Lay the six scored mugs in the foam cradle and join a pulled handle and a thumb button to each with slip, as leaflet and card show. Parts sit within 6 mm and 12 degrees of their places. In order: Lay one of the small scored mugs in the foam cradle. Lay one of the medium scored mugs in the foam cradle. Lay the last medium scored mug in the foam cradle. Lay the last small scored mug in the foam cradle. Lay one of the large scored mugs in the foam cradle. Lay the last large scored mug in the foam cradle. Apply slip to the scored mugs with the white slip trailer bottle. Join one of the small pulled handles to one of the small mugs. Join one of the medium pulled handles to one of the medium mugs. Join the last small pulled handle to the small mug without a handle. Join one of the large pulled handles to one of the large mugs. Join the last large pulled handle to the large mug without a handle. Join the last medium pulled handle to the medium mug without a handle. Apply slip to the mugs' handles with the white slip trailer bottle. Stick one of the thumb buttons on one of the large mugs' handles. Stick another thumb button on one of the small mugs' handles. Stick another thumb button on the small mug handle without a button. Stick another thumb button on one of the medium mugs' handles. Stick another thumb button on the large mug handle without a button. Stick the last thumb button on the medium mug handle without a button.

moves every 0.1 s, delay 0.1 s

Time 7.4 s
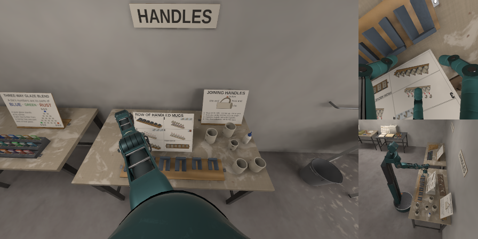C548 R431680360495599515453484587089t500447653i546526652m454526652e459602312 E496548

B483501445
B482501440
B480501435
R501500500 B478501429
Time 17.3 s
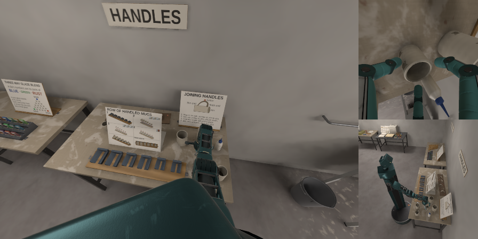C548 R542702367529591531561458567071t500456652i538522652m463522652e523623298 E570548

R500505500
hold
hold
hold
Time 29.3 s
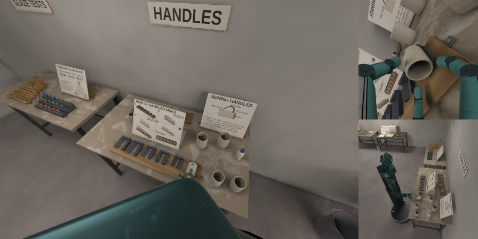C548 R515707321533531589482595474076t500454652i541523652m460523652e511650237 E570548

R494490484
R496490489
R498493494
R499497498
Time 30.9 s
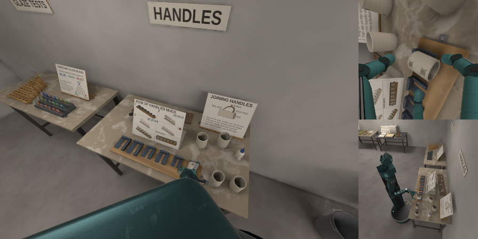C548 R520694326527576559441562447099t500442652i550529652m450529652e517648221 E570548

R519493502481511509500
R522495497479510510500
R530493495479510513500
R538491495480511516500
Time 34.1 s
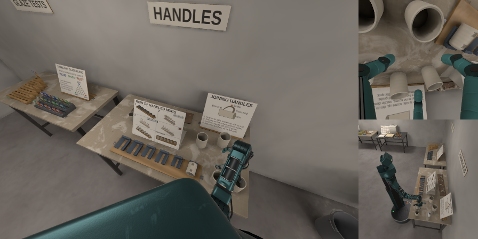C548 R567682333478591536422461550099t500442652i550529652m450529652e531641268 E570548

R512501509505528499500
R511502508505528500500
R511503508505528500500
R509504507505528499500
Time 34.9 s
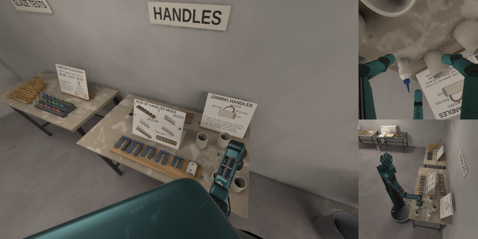C548 R577685340520583552485450585099t500442652i550529652m450529652e530641269 E570548

R498506504506528501500
R497505504506528502500
R496503504507528502500
R496502504507528502500
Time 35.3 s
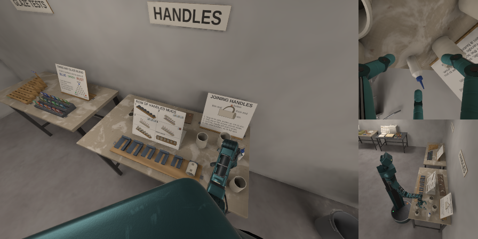C548 R576687342540579547522443579099t500442652i550529652m450529652e528641271 E570548

R495500503507527502500
R495498503506526502500
R497498502504516502500
hold
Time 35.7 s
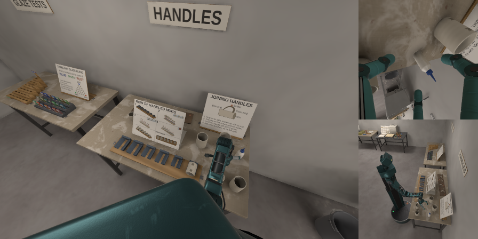C548 R575687343554576535551437559099t500442652i550529652m450529652e526641273 E570548

hold
hold
hold
R498497501503512501500
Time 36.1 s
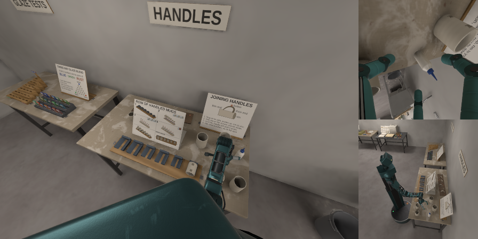C548 R575687343554577535552437558099t500442652i550529652m450529652e526640273 E570548

R495495503506524502500
R494493503507527503500
R494493501507527503500
R494492500506528503500
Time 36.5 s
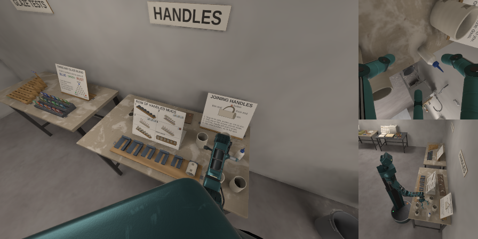C548 R573684343561576522569435531099t500442652i550529652m450529652e526639275 E570548

R494492498506528504500
R494493496506528504500
R494494494506528504500
R494495493505527505500
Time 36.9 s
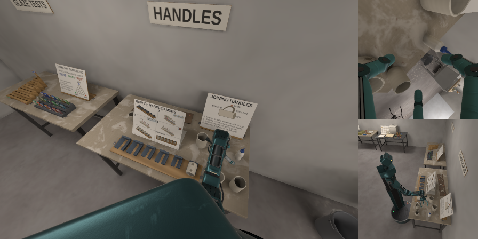C548 R570681342562578502578438493099t500442652i550529652m450529652e526638278 E570548

R494497491505527505500
R493498489505528504500
R493499488504528505500
R493500487504528505500
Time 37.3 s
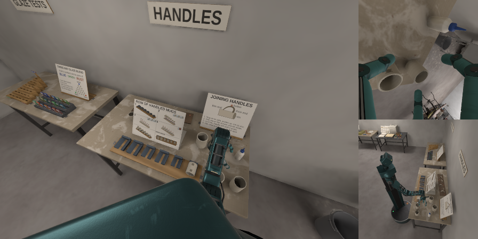C548 R567680337553583483571445456099t500442652i550529652m450529652e526637279 E570548

R494501487504528505500
R493502487504528505500
R493503486504528505500
R494504485503528505500
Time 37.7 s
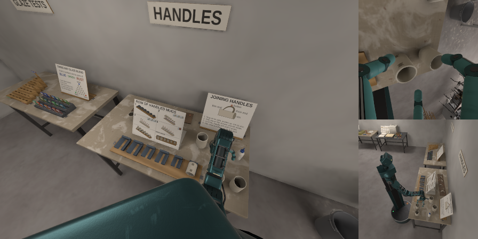C548 R563681331536588469550454427099t500442652i550529652m450529652e527638277 E570548

R494505485503528505500
R494506486503527504500
R495506486503526504500
R496506487503525504500
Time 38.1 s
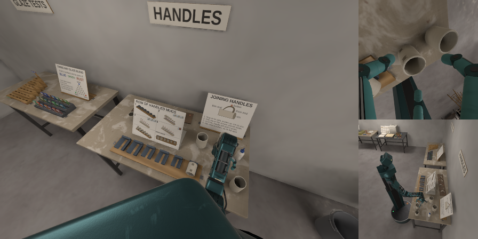C548 R560683324515591462518460410099t500442652i550529652m450529652e527640273 E570548

R497505488503522503500
R497505490503519502500
R498505492502516502500
R499504493501512502500
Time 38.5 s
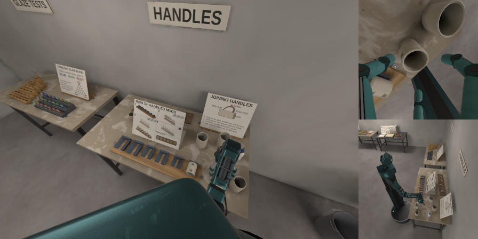C548 R558686320498594465489465407099t500442652i550529652m450529652e527642268 E570548

R499503495501509501500
R499502497501505501500
hold
R500500500500500500500
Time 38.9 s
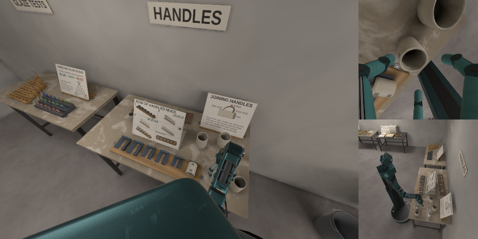C548 R557687318492594467479466408099t500442652i550529652m450529652e527643266 E570548

hold
R500500500500499500500t500504500i497498500m503498500
R500505499500495500500t500505500i495497500m505497500
R500510499500490500500t500502500i498499500m503499500
R500512499500488500500t500506500i492496500m508496500
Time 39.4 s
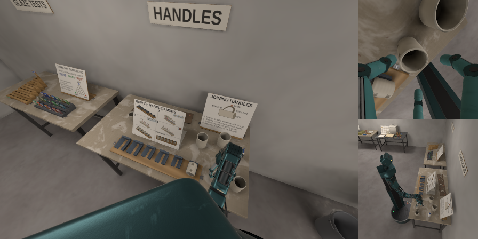C548 R558688318494594466484466407092t500446652i547527652m453527652e526643265 E570548

R500512500500489499500t500502500i497498500m503498500
R500515500500493499500t500507500i492495500m508495500
R500517500t500499500i502501500m498501500
R499516500
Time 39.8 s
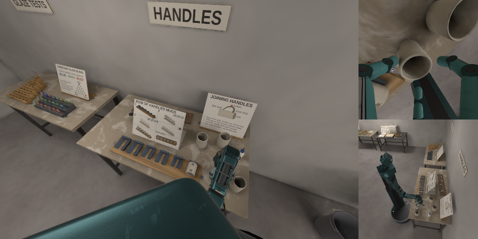C548 R558695317500594465496465406080t500451652i541524652m459524652e525644264 E570548

R500512500
R500508500
R500505500
hold
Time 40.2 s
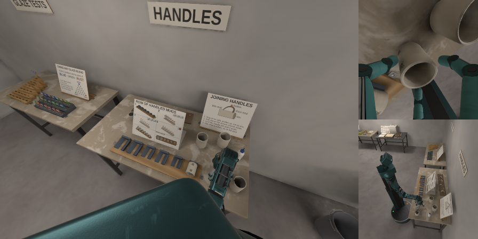C548 R558699318499594466496466406087t500448652i545526652m455526652e525644264 E570548

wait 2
Rt500505500i496497500m504497500
hold
Rt500505500i496497500m504497500
Rt500505500i496498500m504498500
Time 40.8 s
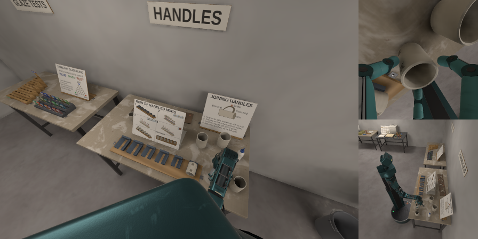C548 R558700318500594466496466406081t500452652i542524652m457525652e525644264 E570548

Ri496498500m504498500
Rt500504500i496498500m504498500
Rt500499500i500500501m504498500
Rt500500501i499500500m501500500
Rt500507499i490494498m509495499
Rt500515497i481489495m517490496
Rt500520495i476486492m523487493
hold
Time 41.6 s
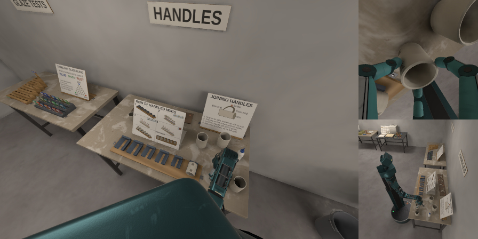C548 R558700318499594466496466406070t500457652i538522652m463521652e525644264 E570548

hold
hold
R500489499i478487493
R500479500498498499500i478487493
R499476500494492497500
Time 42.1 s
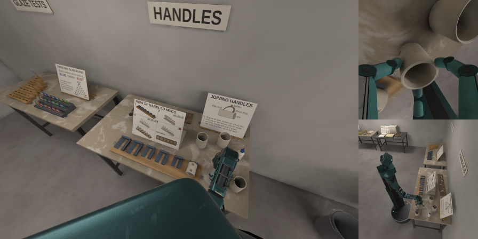C548 R558697317500594466497466406069t500457652i537522652m463521652e525644263 E570548

R497478499490486495500
R497486500487482493500
R497493500484479492500
R496496501484478492500
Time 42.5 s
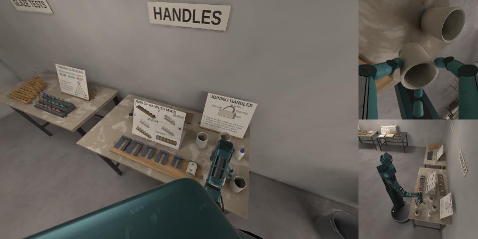C548 R557689317517586453514450414069t500457652i537522652m463521652e524643268 E570548

R496497502484478492500
R497496502484478492500
R496495503484478492500
R496494504484478492500
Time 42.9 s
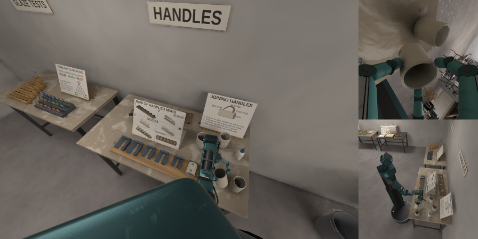C548 R557687317545569444532429438069t500457652i537522652m463521652e521641274 E570548

R497493505484479493500
R497493505483479493500
R497493506483479493500
R497492506483479492500
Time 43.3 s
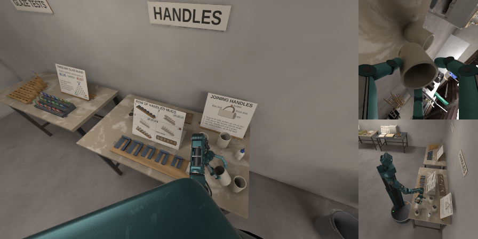C548 R556684319570549448538413470069t500457652i537522652m463521652e516639278 E570548

R497491506483479492500
R497491506482480492500
R498492506481481492500
R499492505481482491500
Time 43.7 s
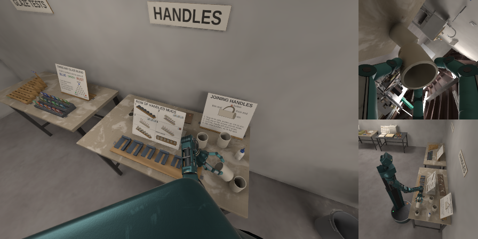C548 R556679323589527463531405507069t500457652i537522652m464521652e511639280 E570548

R500492504481482491500i478486493
R502493504480482491500i478486493
R503493503479483491500i478486493
R503493503479484491500i478486493
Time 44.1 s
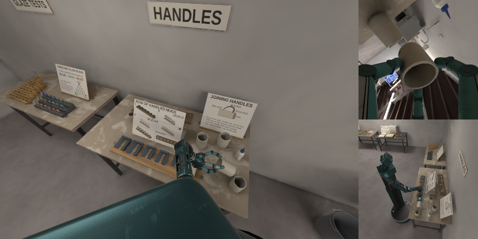C548 R556676326599506485512410542069t500457652i537522652m464521652e507639278 E570548

R503494503479484491500i478486493
R502494503478485491500i478486493
R501494504478485491500i478486493
R500495505478486491500i478486493
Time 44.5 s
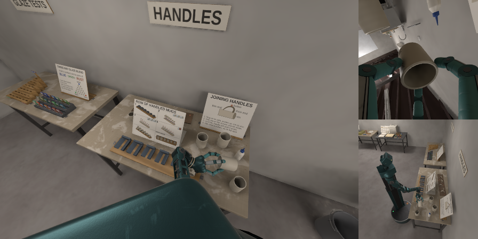C548 R557673328599492510488429569069t500457652i537522652m464521652e506641274 E570548

R498494505477487491500i478486493
R495493505476487490500i478486493
R493493506476488490500i478485493
R491493507477489490500i478485493
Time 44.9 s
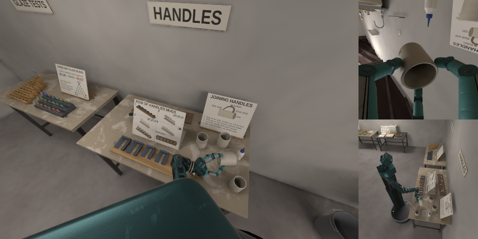C548 R556670331593487534464460584069t500457652i537522652m464521652e506644267 E570548

R490493506476490490500i478485493
R488492506476490489500i479485493
R487492507476491488500i479485493
R487493507476492488500i479485493
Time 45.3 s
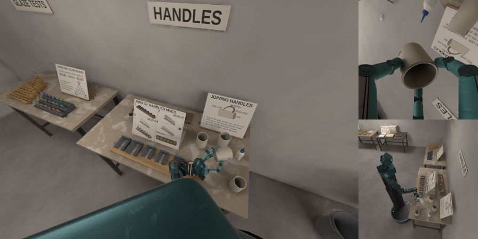C548 R551667335584490553447499585069t500457652i537522652m464521652e506646261 E570548

R487493507476492488500i479485493
R488493507477492488500i479485493
R489493507479492489500i479485493
R490494506482493490500i479485493
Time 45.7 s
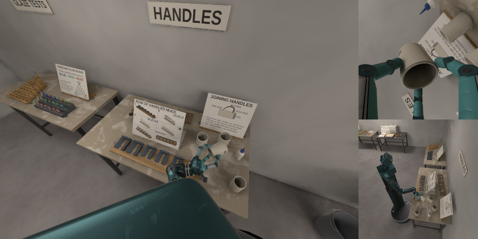C548 R545664339576498565441538571069t500457652i537522652m464521652e506648255 E570548

R492495506485494490500i479485493
R493496506487495492500i479485493
R495497504490496494500i479485493
R497498502495498496500i479485493
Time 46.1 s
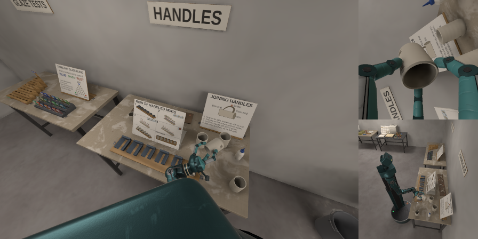C548 R541662342570504571441560554069t500458652i537522652m464521652e507649251 E570548

Ri479485493
Ri479485493
Ri479485493
Ri479485493
Ri479485493 B497500507
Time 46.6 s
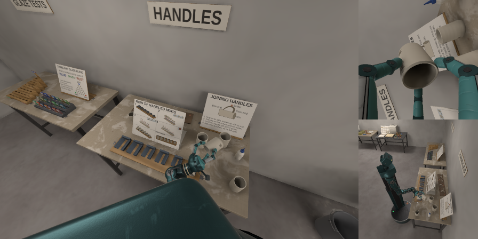C548 R541662342570505571442563552069t500458652i537522652m464521652e507649250 E570548

Ri479485493 B493500521
Ri479485493 B489500536
R497499500i479485493 B485499549
R497499500500499499500i479485493 B481499560
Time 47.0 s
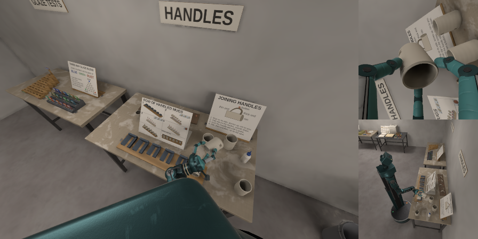C548 R541662342570505572442563552069t500458652i537522652m464521652e507649250 E570548

Ri479485493 B478499567
R499499499i479485493 B476498572
Ri479485493 B476498574
Ri479484493 B477498572
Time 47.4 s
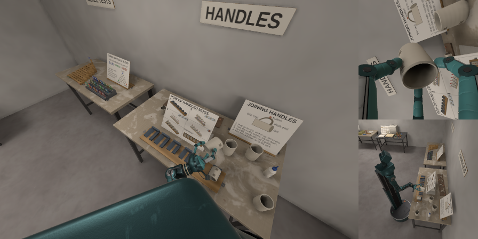C548 R541662342569505572442563551069t500458652i537522652m464521652e509649250 E570548

Ri479484493 B478498566
Ri479484493 B480499559
Ri479484493 B484499548
Ri479484493 B488499536
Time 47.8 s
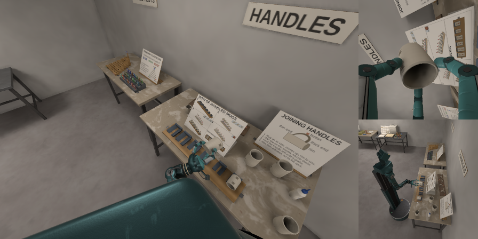C548 R541662342569505572442563552069t500458652i537522652m464521652e509649250 E570548

R502500499i479484493 B493499522
Ri479484493
R503500500i479484493
Ri479484493
